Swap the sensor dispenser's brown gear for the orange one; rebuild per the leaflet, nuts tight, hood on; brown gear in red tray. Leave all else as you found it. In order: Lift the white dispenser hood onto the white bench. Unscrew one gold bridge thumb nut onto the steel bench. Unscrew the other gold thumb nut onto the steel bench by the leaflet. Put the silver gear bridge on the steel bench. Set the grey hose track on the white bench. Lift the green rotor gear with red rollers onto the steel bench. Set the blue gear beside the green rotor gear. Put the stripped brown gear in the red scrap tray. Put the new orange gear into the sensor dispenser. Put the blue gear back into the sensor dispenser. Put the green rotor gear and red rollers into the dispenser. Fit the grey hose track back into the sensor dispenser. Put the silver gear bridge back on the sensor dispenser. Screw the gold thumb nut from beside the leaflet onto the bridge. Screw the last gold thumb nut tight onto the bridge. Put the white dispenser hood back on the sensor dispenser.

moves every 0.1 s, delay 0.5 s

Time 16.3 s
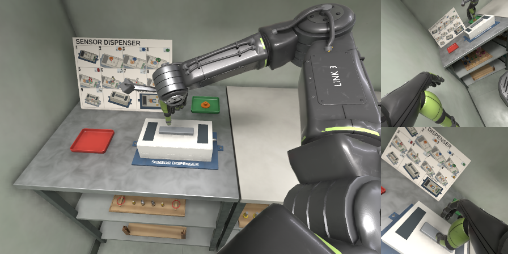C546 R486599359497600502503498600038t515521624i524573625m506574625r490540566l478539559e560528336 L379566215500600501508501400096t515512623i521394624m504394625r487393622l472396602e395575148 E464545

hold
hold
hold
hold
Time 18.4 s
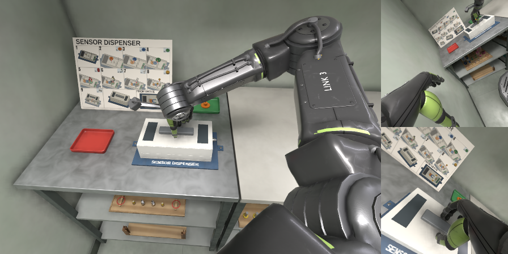C546 R490611356500600500508500600038t515521624i524573625m506574625r490540566l478539559e559533337 L379566215500600501508501400096t515512623i521394624m504394625r487393622l472396602e395575148 E464545

R501502500
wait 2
Rt500504500i500496500m500496500
hold
Ri500496500m500496500
Rt500504500i500501500m500496500
Rt500505500m500501500
Rm500501500
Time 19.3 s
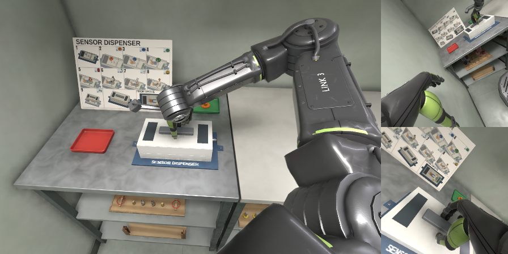C545 R489612357500600500507500600038t515521624i524573625m506574625r490540566l478539559e558534338 L379566215500600501508501400096t515512623i521394624m504394625r487393622l472396602e395575149 E464545

Rt501510498i499495500m500495499
Rt503530490i498485497m499484495r500501498l501500498
Rt506545478i497476492m499476490r501500497
Rt506544475i497475490m499476488l501501497
Rt507545474i497474490m499475488r500500497
R501497499m497475488r500500497l501500498
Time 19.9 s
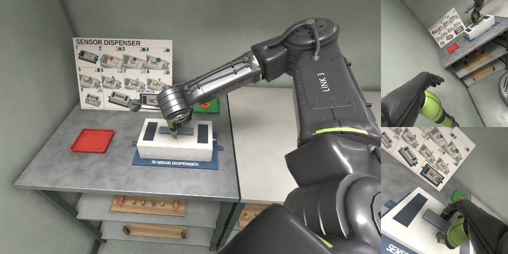C545 R489612356500600500507500600034t515522625i524571625m506571625r490540566l478539559e558534338 L379566215500600501508501400096t515512623i521394624m504394625r487393622l472396602e395575149 E464545

R501493499r500500497l500500498
R500489500r500500497l500500498
R500486499
R501488499t505545473m495475487r500501497l500501498
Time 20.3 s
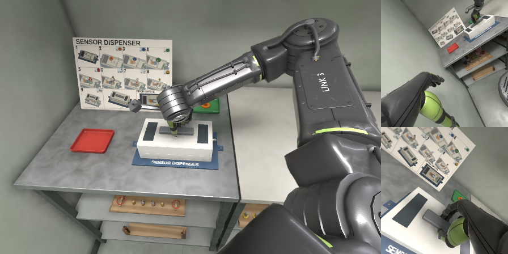C546 R489612357500600501508500600021t515531623i523567625m508567624r490540564l479540557e558534337 L379566215500600501508501400096t515512623i521394624m504394625r487393622l472396602e395575149 E464545

R501489500
R501489500
R501490500i500473489m506479490r499501499l500501498
R501493500500500500500
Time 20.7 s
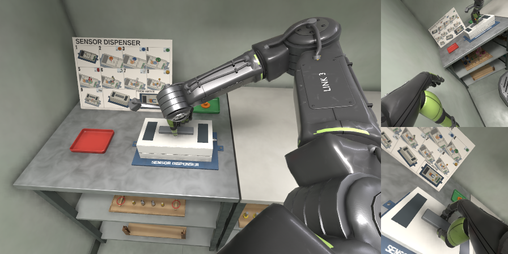C546 R489610356500600500508500600021t517530623i523567625m510567625r490540560l479540554e559533337 L379566215500600500508500400096t515512623i521394624m504394625r487393622l472396602e395575148 E464545

R501496499
Rt504546473i493477491m496475487r500502499
Rm493473486
R501498501t510543476i494480492m497474487
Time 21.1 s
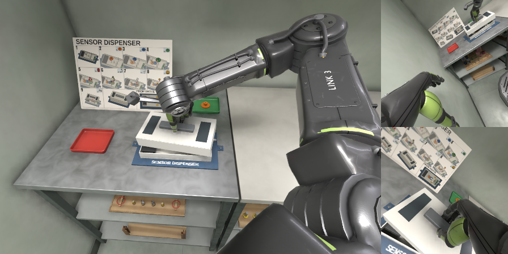C546 R489606356500600500508500600020t517530623i520567625m499564624r491541557l479541552e560532337 L379566215500600501508501400096t515512623i521394624m504394625r487393622l472396602e395575149 E464545

R501494500t508537482i497481493m501478490
R501489500t506530487i497485495m496482492r500501499
R501486500t505523492i497489497m495486495
R503485501t504519493i499491497m498488495
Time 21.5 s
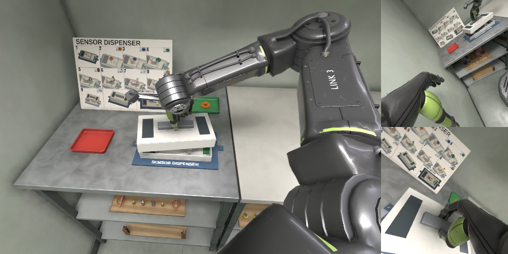C546 R490604356500600500508500600021t512531623i527564625m508568626r490542556l478542551e560531336 L379566215500600501508501400096t515512623i521394624m504394625r487393622l472396602e395575149 E464545

R515488505t503517494i499491497m500489496
R530492511t501516495i499492497m500491496
R542496516t501514496i499492498m500492497r500499500e543508485
R548497519t500513496i499493498e548514481
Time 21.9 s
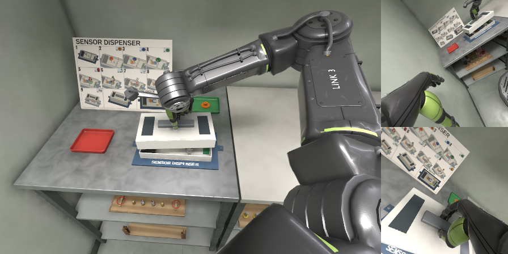C546 R490603356500600500508500600021t514530623i524566625m509567625r490543556l478542551e561530336 L379566215500600501508501400096t515512623i521394624m504394625r487393622l472396602e395575148 E464545

R549497520t500513497i499494499m500493498e548526479
R550497520501500500500e546526475
R551499520m499494498
R549498519
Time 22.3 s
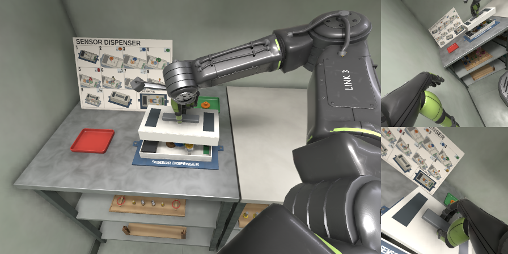C546 R496597359500600500508500600023t516529623i524567625m506567625r490544555l478542550e569531334 L379566215500600501508501400096t515512623i521394624m504394625r487393622l472396602e396575148 E464545

R549497520
R549497520t500512497
R550497520501500499500i499494499
R549497520
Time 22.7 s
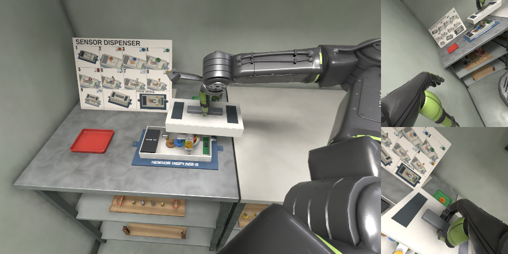C546 R517597367500600500508500600023t516528624i524567625m506567625r490543556l478542550e589540324 L379566215500600501508501400096t515512623i521394624m504394625r487393622l472396602e395575148 E464545

R549498519
R549498519e510516482
R549498520
R547499520
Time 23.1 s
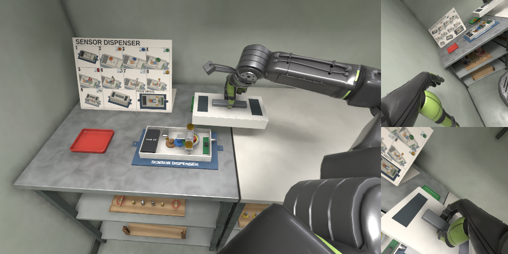C546 R538596375500600500507500600023t516528624i523567625m506567625r490543556l478542550e603549312 L379565215500600501508501400096t515512623i521394624m504394625r487393622l472396602e395575148 E464545

R544509518
R539520516
R525534510
R510544504e501505497
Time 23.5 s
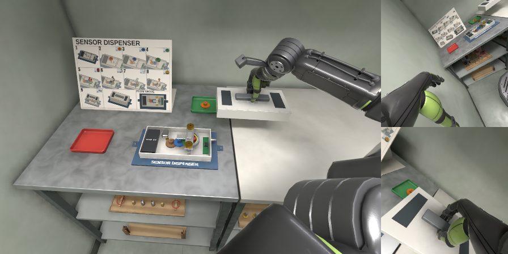C546 R560596383500600500507500600023t516528624i523567626m506567625r490543556l478542550e609557302 L379566215500600501508501400096t515512623i521394624m504394625r487393622l472396602e395575148 E464545

R501541501
R498532500
R498520500
R498510500t499512496i500495498e500495501
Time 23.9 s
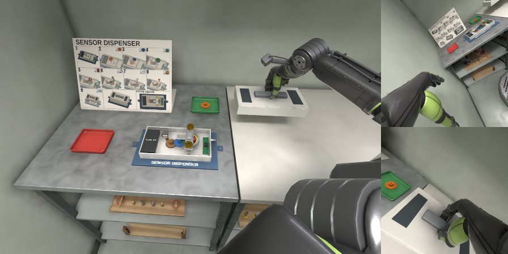C546 R577599390500600500507500600023t516528624i523567626m506567625r490543556l478542550e610559299 L379566215500600501508501400096t515512623i521394624m504394625r487393622l472396602e395575148 E464545

R498503500e500494501
R499500499
hold
hold
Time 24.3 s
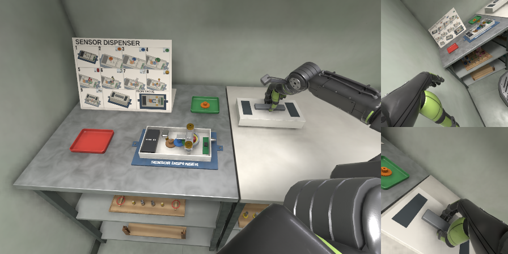C546 R582618392500600500507500600023t516528624i523567626m506567625r490543556l478542550e610559299 L379565215500600501508501400096t515512623i521394624m504394625r487393622l472396602e395575148 E464545

hold
hold
hold
R498498500
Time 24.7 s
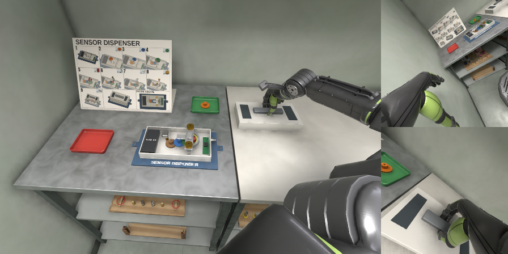C546 R582621392500600500507500600023t515528624i524567625m506567625r490543556l478542550e610558299 L379565215500600501508501400096t515512623i521394624m504394625r487393622l472396602e395575148 E464545

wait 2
R499499500
hold
Rt500506499i500498500m500497499
Rt499500500i500499500m500499500
Rt500498500i500502500m500502500
Rt500498500i500503500m500503500
hold
